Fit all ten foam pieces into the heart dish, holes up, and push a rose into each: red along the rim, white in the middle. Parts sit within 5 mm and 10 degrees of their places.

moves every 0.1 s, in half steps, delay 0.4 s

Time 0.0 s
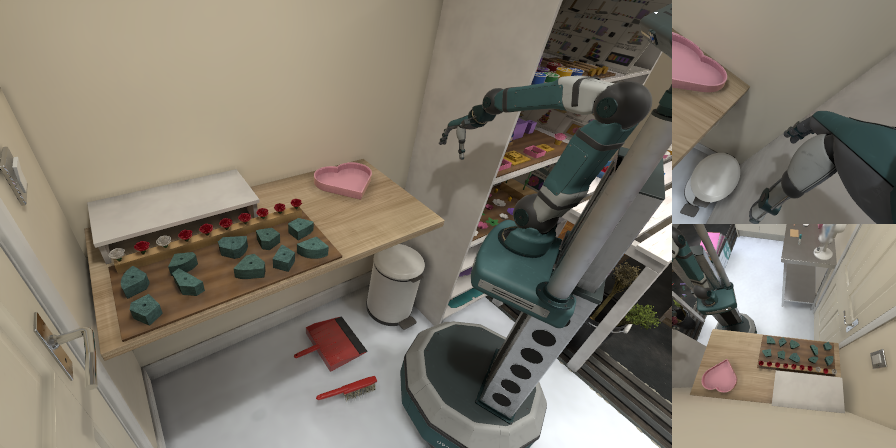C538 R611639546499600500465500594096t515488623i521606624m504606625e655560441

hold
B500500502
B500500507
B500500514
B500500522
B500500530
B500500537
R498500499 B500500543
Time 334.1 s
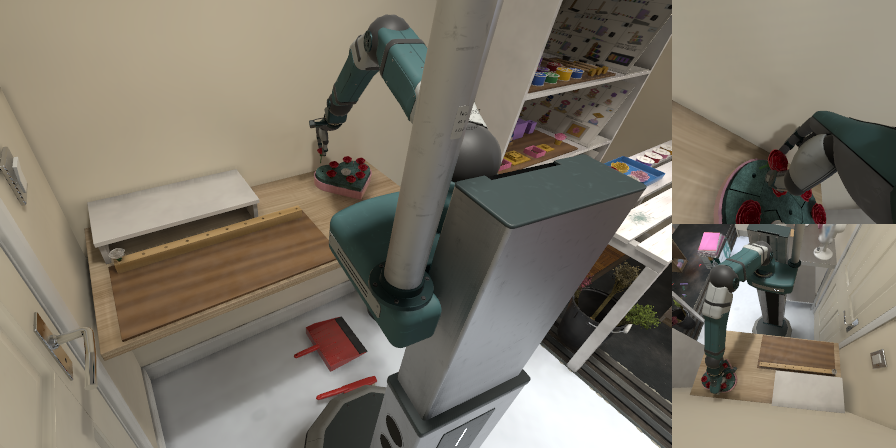C538 R497650551500600499470501595016t515525624i515569625m506543569e529541460

hold
hold
R500502500501496496500
R500506500504490493500t499502500i501496500
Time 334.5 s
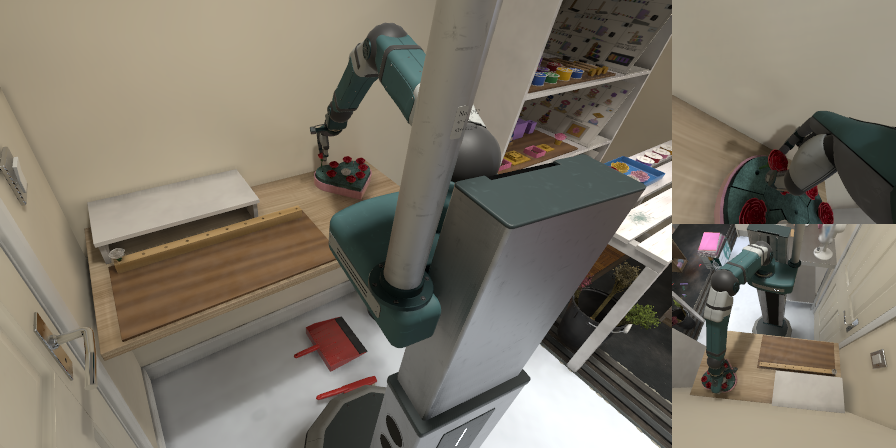C538 R497654551500600500470500595016t515525624i515569625m506543569e529543461

R500508500505488491500
R500510500505488491500
R500512500502492494500
R501518498t500504499
R501522498
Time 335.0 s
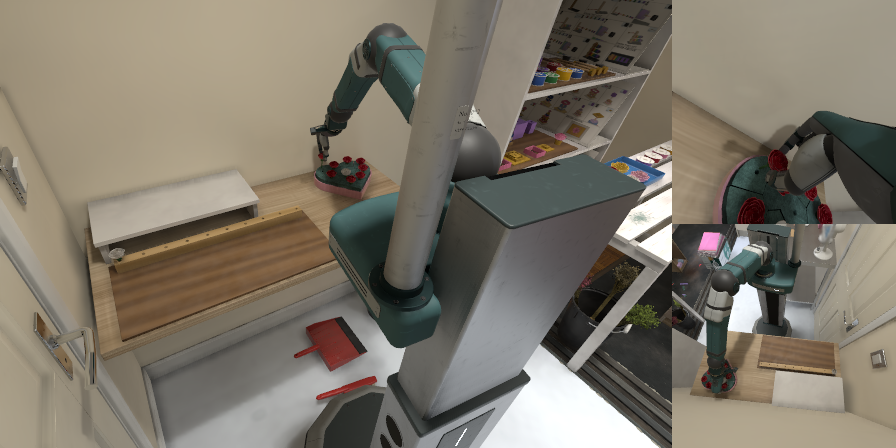C538 R498654551502600501467500594016t515525624i515569625m506543569e529544461

R500524500
R500526500502500501500
R501530498
R501526498
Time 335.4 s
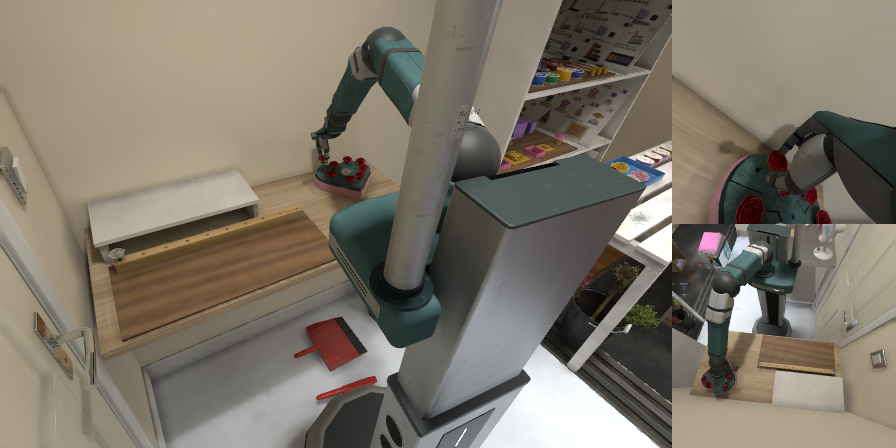C538 R498657551506600503461500592016t514525624i516568625m506543569e529546461

R500520500
hold
hold
R500500500t501503500
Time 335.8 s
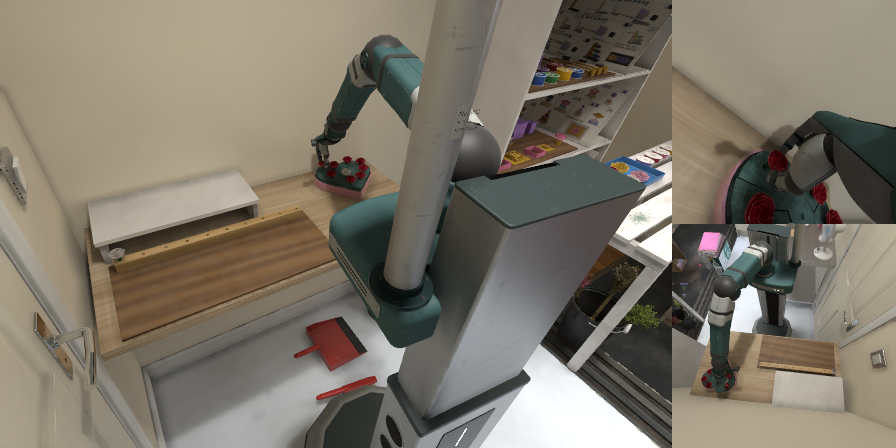C538 R498662551506600504461499592015t514526624i516568625m506543569e529550462

hold
Rt501502500
Rt500501500i500499500
Rt499499500i500501500
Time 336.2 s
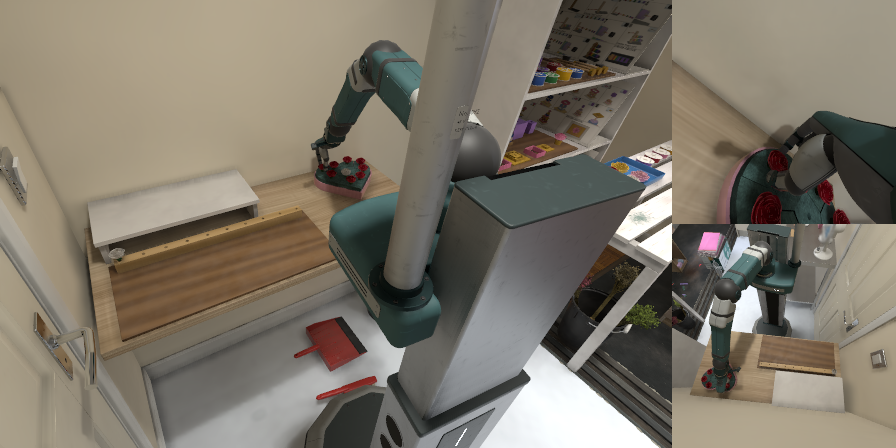C538 R498665551506600504461499592015t514526624i516568625m506543569e528552463

Rt499497500i500503500
Rt500494500i500505500
Rt501494500i500506500m500500502
Ri500504500m500500504
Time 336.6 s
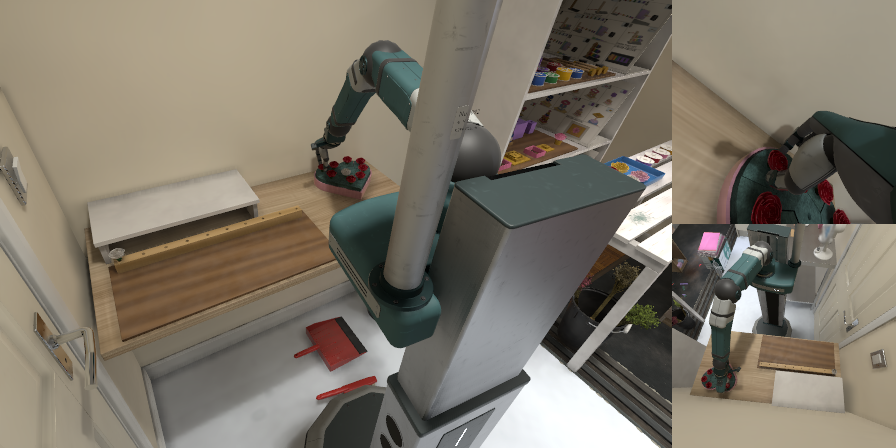C538 R498665551506600504461499592016t515526624i516569626m506543569e528552463

Rm500500504
R500498500m500500503
hold
R500496500m500500501
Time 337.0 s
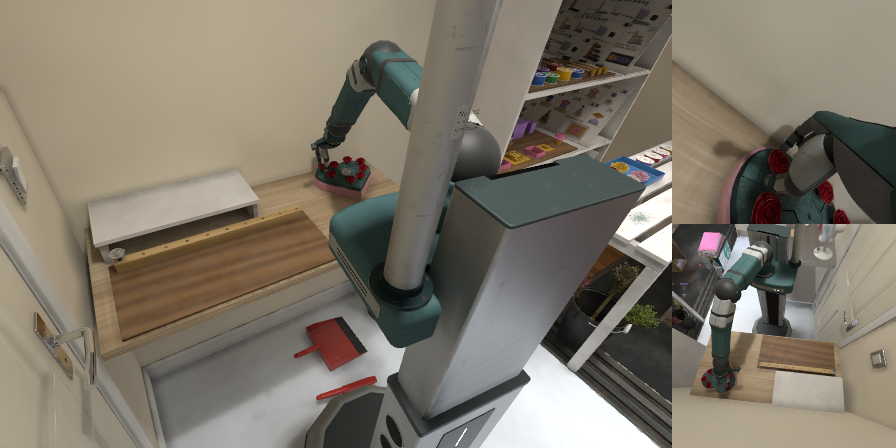C538 R498665551506600504461499592024t515520624i516574626m506543570e528552463

R500484500
R500468500
R500452500
R495448494500498500500
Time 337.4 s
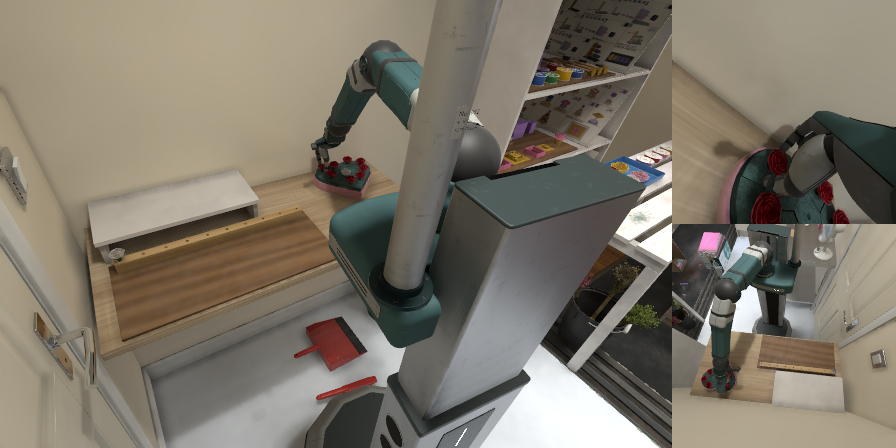C538 R498665551506600504461499592026t515519624i516575626m506543574e528552463

R474456475501492498500
R447470449501482496500
R421484424502474492500
R407494410502468492500
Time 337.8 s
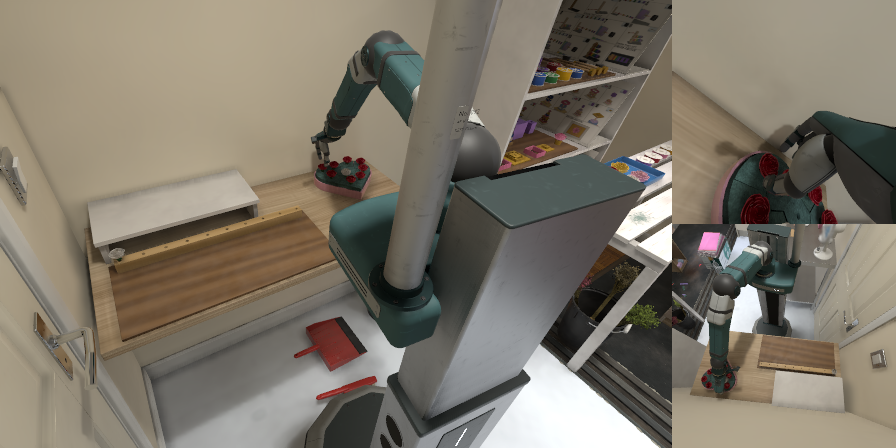C538 R498658551506600504461499592026t515519624i516575626m506543574e529547462

R401500401502466492500
R399502401504466493500
R396500398504464493500
R396500398506464494500
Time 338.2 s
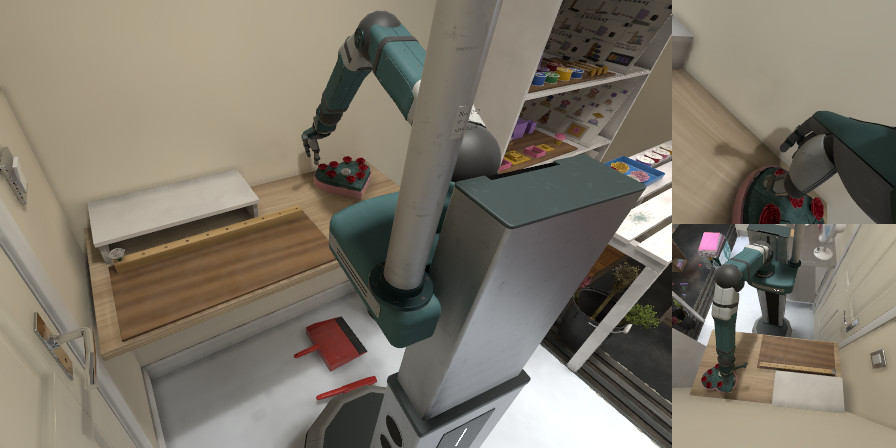C538 R486652540509599507449499586026t515519624i516575626m506543574e524538457

R396500398506464494500
R397500400506464494500
R397500400506464495500
R398502398506464495500
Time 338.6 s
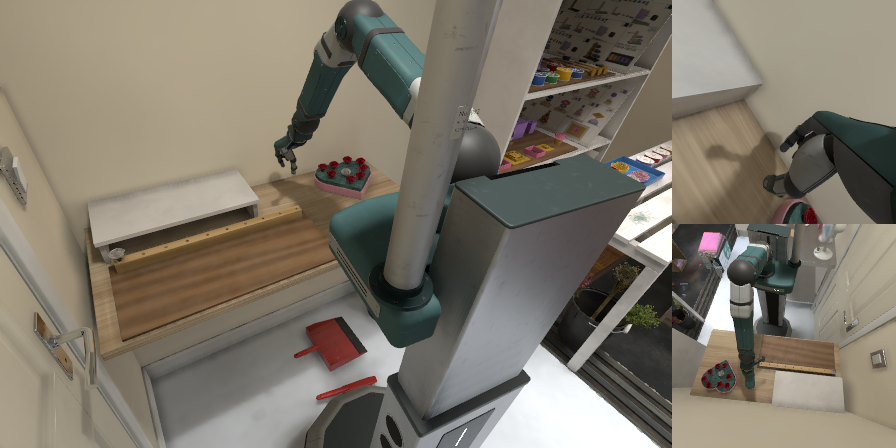C538 R466652520512598513429499571026t515519624i516575626m506543574e514532450

R399502396508464496500
R399500396508464496500
R401500397507466498500
R399500396509466499500
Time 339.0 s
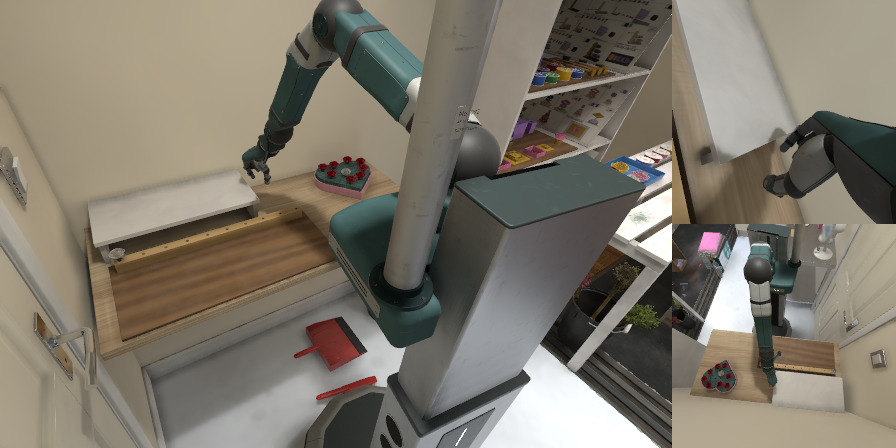C538 R445652500512597521413500550026t515519624i516575626m506543574e503530441

R401502397509466499500
R401500397509466499500
R401500397509466499500
R401500397508468501500
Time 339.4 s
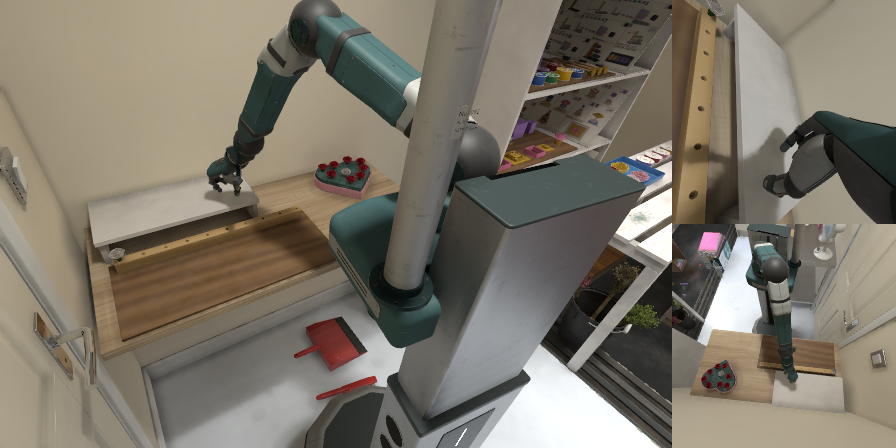C538 R425652480508595529404500527026t515519624i516575626m506543574e493530430

R401500397508468501500
R403502398508470501500
R403500398510470503500
R406502401510472503500
